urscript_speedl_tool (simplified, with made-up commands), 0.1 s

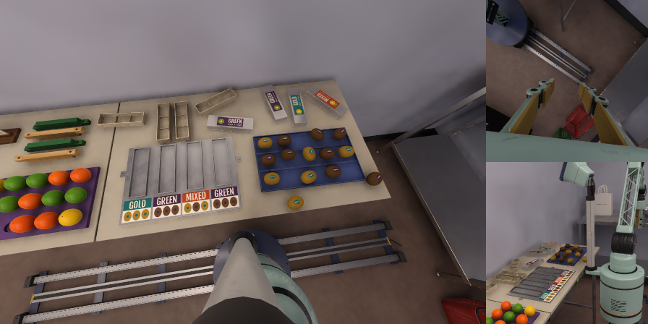R 856 446 -172, 0 100 0, 83 0 56, 68. Base. Head 80 68. Camera 1467, 0 93 37, 100 0 0

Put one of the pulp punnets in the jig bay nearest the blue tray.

speedl(in_tool([0.000, 0.000, 0.000, 0.00, 0.00, 0.00]), a=5)
rq_move(157)
set_base([-0.014, 0.000, 0.27])
set_head([0.00, 0.00])
